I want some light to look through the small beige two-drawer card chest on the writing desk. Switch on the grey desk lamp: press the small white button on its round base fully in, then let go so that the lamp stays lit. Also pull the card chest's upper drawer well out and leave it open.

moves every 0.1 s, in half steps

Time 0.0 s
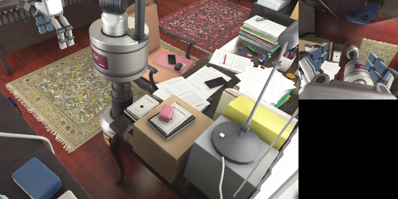C545 R428611428500600500428500569120e452547507

R500500500500500500492
R515502493498496500500
R535504481494490501477
R565508467492482502500
R588512459488476502471
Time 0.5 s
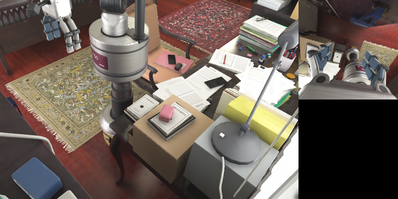C545 R437612424499600496422502562097e454547507

R603516456488474500500
R610516456486474501473
R610516458485474499500
R612516458485474499474
R612516458485474497500
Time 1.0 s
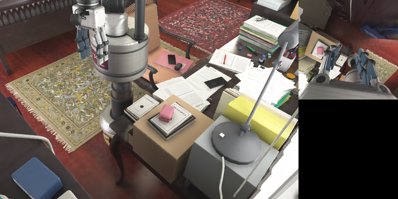C545 R464616413501599484410508543057e463547505

R612518458485474497474
R610518456485474497500
R610518456485474499475
R609518454485474499500
R611518454483472497477
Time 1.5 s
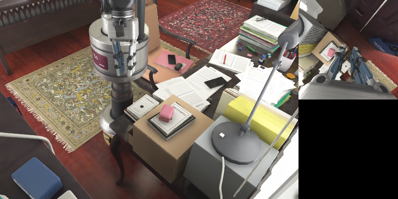C545 R492620402507596474403512520018e472551500

R609516453483472497500
R609516453483472497486
R609516453481472498500
R611518454479472498500
R610518456480472500500
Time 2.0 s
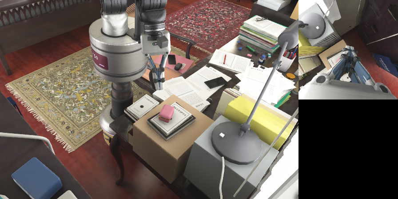C545 R520625391516591462401515494000e482558493

R610518456480472500500
R612518458478472500500
R610518460478470500500
R613518464476470501500
R614520466476470501500
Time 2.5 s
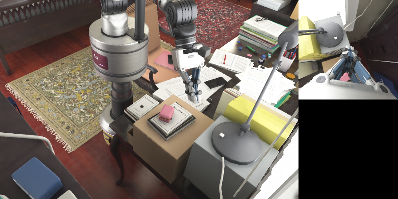C545 R548629382526583451406510467000e494569487

R612522468476470503500
R609524473476472503500
R591524476478476502500
R566522483482482501500
R535514489490490500500
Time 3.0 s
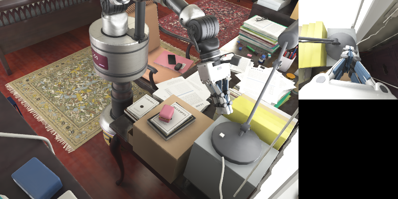C545 R571635376534575444415500448000e505582482

R513508495
R502502498
hold
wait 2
R499502496
R503514485
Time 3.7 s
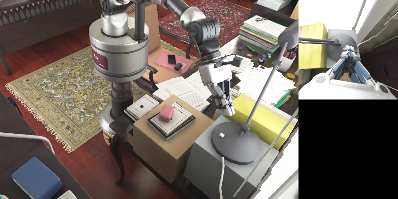C545 R571636376535575443415500447000e506584482

R507530472
R509548462
R509556462
R505554473
R503544485
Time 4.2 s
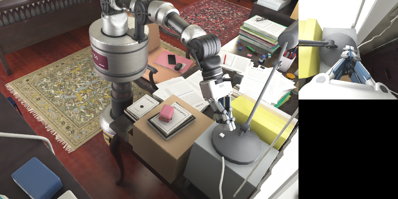C545 R573647368535575444415500447000e508604475

R501532494
R500526498
R500520498
R500518500
R500514500
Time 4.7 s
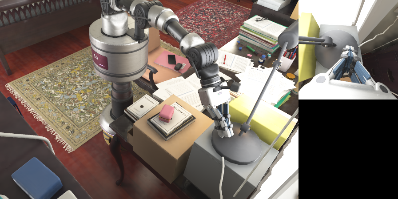C545 R573652367535574443415500447000e508606474

R500512500500500500500
hold
hold
hold
R498492502502498502500
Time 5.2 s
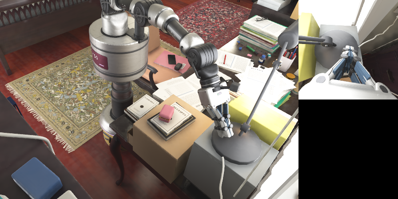C545 R573652367536574443415500447000e508605474

R492472510505498503500
R472462532513492506500
R447462555522488508507
R428474571528486509500
R421486576531488510511
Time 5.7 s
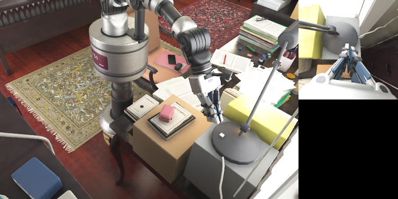C545 R562645378535583458419504441005e503589477

R417498579528490509500
R418502581524492510508
R418510581522494508500
R420514581520496508508
R419522579518498509500
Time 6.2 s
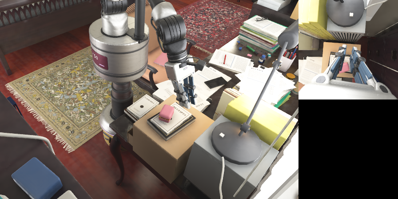C545 R542647398531592476422510438022e492569485

R422526580518498509509
R424530580516498509500
R428536579516498509508
R430540579516498509500
R432544580514498510508
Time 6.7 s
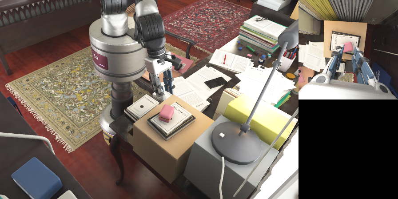C545 R524655417525596488422512438034e484558494

R434550578514498510500
R437554577514498510509
R441560575514496510500
R445566572514494510507
R452574566516492507500
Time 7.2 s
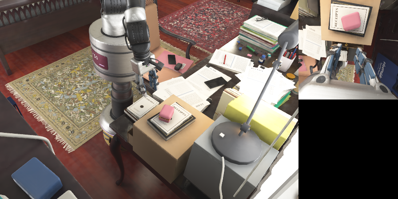C545 R509670436518598499423514437050e480554497

R458584559518490507500
R470594545517488503500
R484602532516486501500
R499602516514486497500
R511594502511488496500
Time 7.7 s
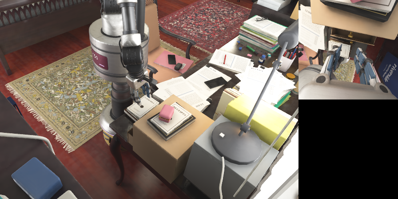C545 R504694445517597515431522432050e481565485

R515576495507490497500
R513552495506494497500
R509526496
hold
R500500500
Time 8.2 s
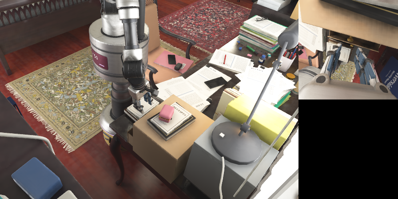C545 R507704444518597519434526430050e483575478

hold
hold
R507510497
R515522493
R521534492
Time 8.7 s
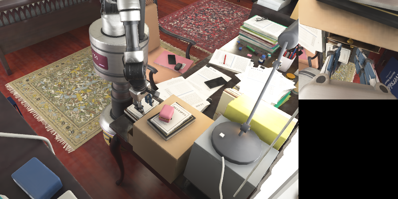C545 R509706443518597519433526430050e484577477

R523538492500498500494
R520540496
R518538497500500500491
R512530500
R508522500
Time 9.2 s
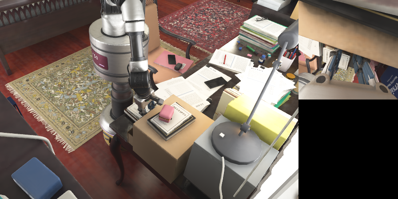C545 R513715442517597519434526430040e488585473

hold
R502504500
hold
R500500500498500500460
hold
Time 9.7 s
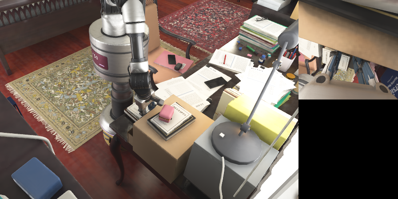C545 R513716442517597519434525429037e488586473

hold
hold
hold
hold
hold
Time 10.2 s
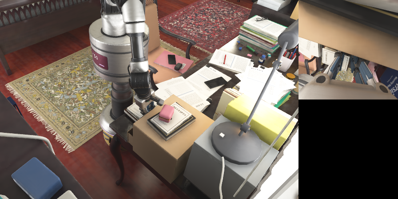C545 R513716442517597518434525429022e488585473

hold
R489500508
R478500521
R462500536
R452500546
R441500554502500500500
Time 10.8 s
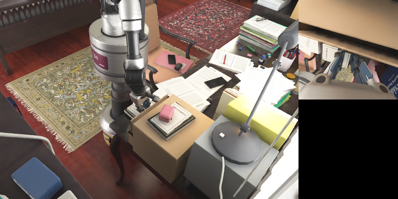C545 R507716448518597518434525429022e485582474

R438500559
R436500559
R438500557
R439500554
R446500549
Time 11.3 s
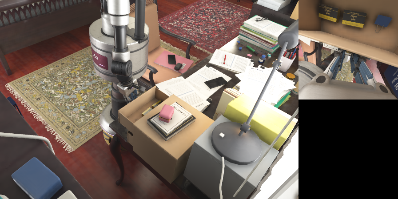C545 R491716463518597518434525429022e476576475

R458500537
R472500526
R484500513
hold
hold
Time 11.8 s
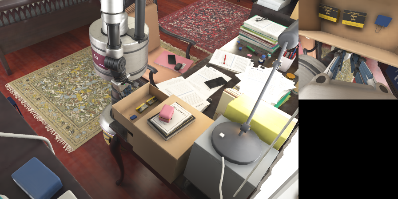C545 R485716469518597519434526429022e472575476

hold
R500500498500500500533
hold
hold
hold
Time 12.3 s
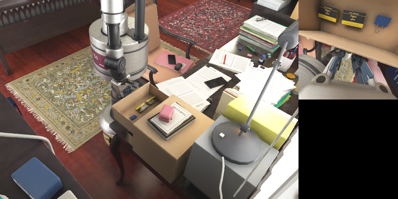C545 R485716469517597519434525429035e472575476

hold
hold
hold
hold
R494492503500500500503
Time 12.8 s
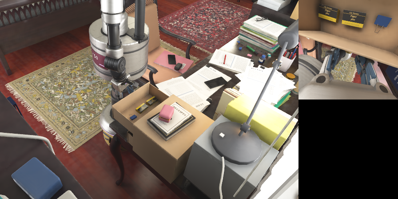C545 R485716469518597519434526429055e472575476

R483480509
R470466516500500500507
R458456524
R453452529500500500506
R450454534
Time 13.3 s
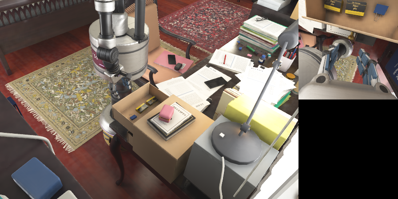C545 R476707474518597518434525429067e465566482

R457462531502500500504
R466472525
R478484514
R491492506
R498498502
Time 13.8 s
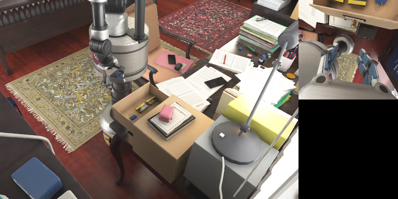C545 R469701478518597519434526430070e459560488

hold
hold
hold
hold
hold
